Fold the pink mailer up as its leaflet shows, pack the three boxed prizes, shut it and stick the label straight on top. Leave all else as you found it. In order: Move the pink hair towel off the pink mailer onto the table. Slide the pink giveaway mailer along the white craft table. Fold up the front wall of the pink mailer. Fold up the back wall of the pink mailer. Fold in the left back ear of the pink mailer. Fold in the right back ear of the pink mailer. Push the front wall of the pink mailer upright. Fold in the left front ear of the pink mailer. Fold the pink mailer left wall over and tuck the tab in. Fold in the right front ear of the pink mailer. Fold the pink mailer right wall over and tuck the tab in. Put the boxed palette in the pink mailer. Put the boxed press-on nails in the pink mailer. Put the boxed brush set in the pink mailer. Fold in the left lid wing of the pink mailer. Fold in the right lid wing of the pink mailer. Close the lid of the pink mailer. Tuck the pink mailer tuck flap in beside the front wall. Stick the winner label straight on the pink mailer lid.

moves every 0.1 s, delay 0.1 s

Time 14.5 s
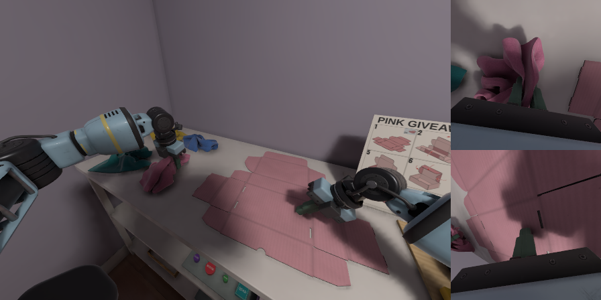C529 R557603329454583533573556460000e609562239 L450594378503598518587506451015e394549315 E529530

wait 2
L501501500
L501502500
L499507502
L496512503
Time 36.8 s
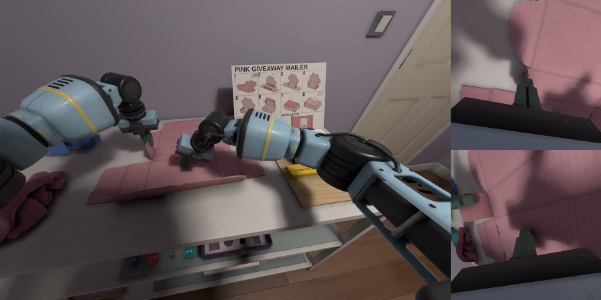C540 R461599343441580514581556518000e564556306 L430588362497599514598500521002e411541280 E491540

L503493485505500501500
L505492480507500501500
L506495475508501501500
L508498471508502501500
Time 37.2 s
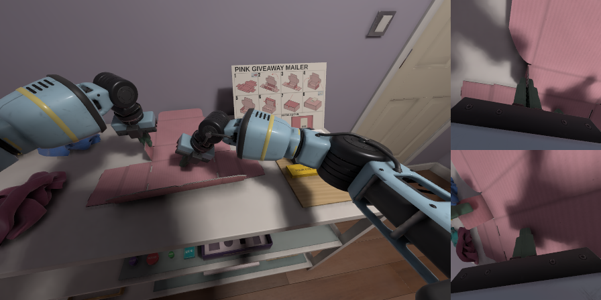C540 R461599343441580514581556518000e564556306 L431585357493596525597501522003e399540274 E491540

L509504470508502502500
L509510472507502502500
L508516474507502502500e481506484
L507520477507502501500e483506485
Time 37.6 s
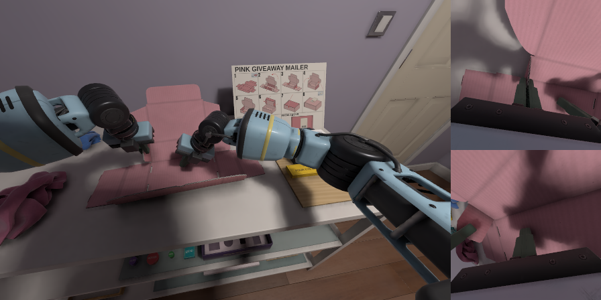C540 R461599343441580514581556518000e564556306 L433584346490590542597501523003e387542266 E491540

L506523480506502501500
L505524485504501501500
L504522490501501500500
L503520494
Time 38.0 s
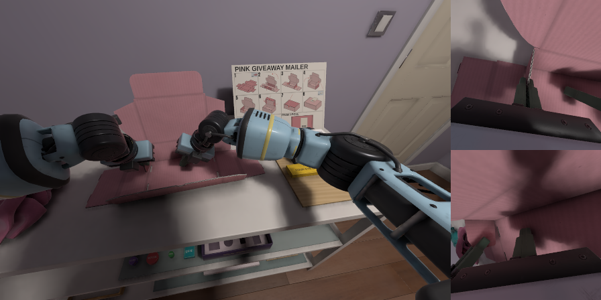C540 R461598344441580514581556518000e564556306 L435589338487583554597501522003e381544261 E491540

L502515497
hold
hold
L501508501498501499490
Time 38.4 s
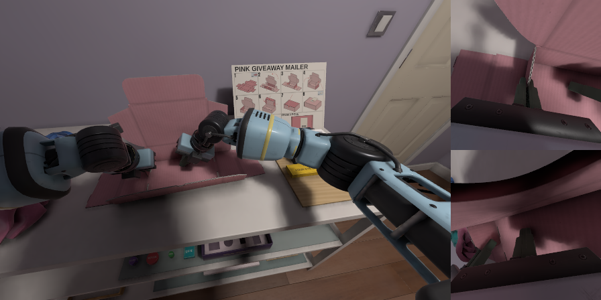C540 R461598344441580514581556518000e564556306 L435593335487583555598501522003e380545260 E491540

R501517499 L501509501
R500501499 L501511502
R504486500e500486501 L501514502
R525481504499500500500e524487500 L501518501
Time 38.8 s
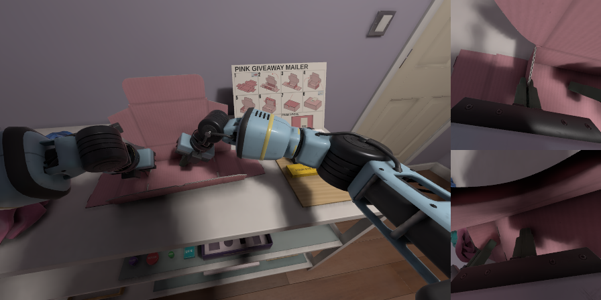C540 R461598343442581514582555518000e564556306 L435592335487583554598501522002e380545260 E491540

R550486509500500503500 L501520501
R563494510499500506500 L501521501
R563495512499500508500
R560497517500500508500
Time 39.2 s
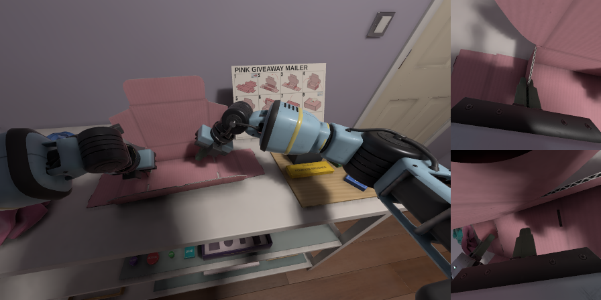C540 R479592346439578513579559517000e582554305 L435593336487583555598501522002e380546260 E491540

R557501523500500508500
R555505530500501508500
R547508536500501507500
R524510542500500504500
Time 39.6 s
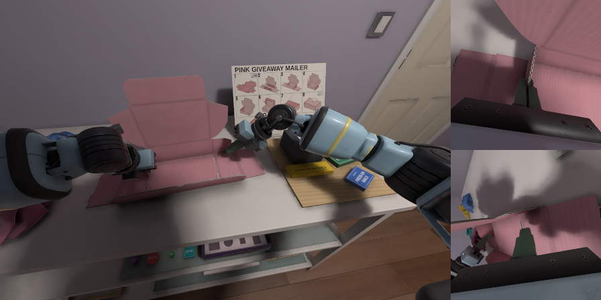C540 R502591353431571514572567517000e602560297 L435593336487583555598501522002e380546260 E491540

R501512546
R483511534
R468509507e476498509
R466506485
